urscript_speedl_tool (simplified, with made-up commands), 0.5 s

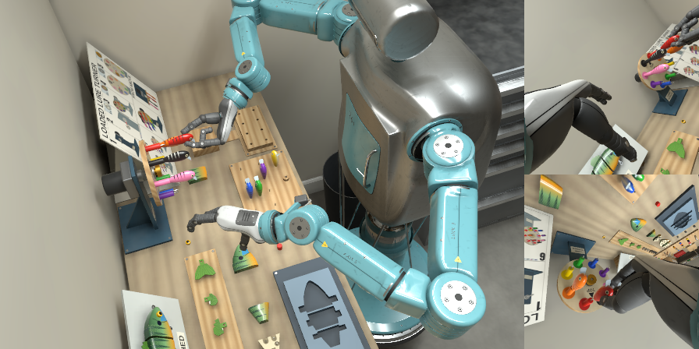R -253 919 863, -96 1 -29, 22 70 -68, 6, tips 15 32 124, 16 61 125, 6 45 62. L -161 918 575, -50 86 10, 83 51 -20, 96, tips 15 12 123, 21 -106 124, 4 -106 125. Base. Camera 1182, -6 78 62, 100 8 0

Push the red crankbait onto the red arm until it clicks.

right: speedl(in_tool([0.000, 0.000, 0.003, 0.01, -0.01, 0.01]), a=5)
right: rq_move(255)
right: set_thumb([-0.002, -0.002, 0.000])
right: set_index([0.000, 0.000, 0.000])
right: set_middle([0.000, 0.000, 0.000])
left: speedl(in_tool([0.000, 0.000, 0.000, 0.00, 0.00, 0.00]), a=5)
left: rq_move(0)
left: set_thumb([0.000, 0.000, 0.000])
left: set_index([0.000, 0.000, 0.000])
left: set_middle([0.000, 0.000, 0.000])
set_base([0.000, 0.000, 0.000])
